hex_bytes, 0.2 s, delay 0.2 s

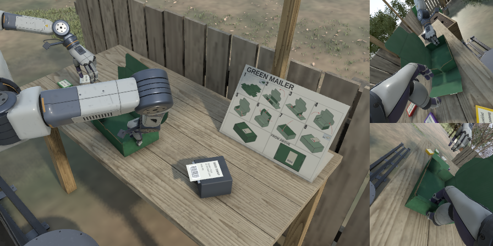R -193 912 982, -2 100 8, -55 -8 83, 5, tips 14 36 124, 23 55 125, 6 57 124, -10 43 54, -22 42 51. L -433 797 1274, 6 100 -2, -82 6 57, 60, tips 15 -11 124, 23 -86 125, 6 -85 125, -9 -41 66, -21 -39 60. Base. Camera 956, 0 64 77, 100 1 0

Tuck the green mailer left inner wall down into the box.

800800800800800800FE78008008008008008008008008008008008008008008007BB8888839037F679F9CE7FF8218018007DA8018007DC801800800800800800800800800800
